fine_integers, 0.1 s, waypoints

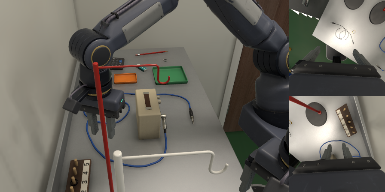R 566 -334 169, -1 0 -100, 58 -81 -1, 34. L 444 45 209, 0 0 -100, 0 -100 0, 110. Base. Camera 757 104 623, -47 -65 -60, -81 59 0
56606,-33381,16918,-29877,-9565,129,3426,44354,4463,20927,-31403,0,19,11000,0,0,0

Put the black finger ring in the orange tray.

64754,-34898,8353,-28294,-13592,-21,3426,44331,4472,20925,-31411,0,15,11000,37,24,13
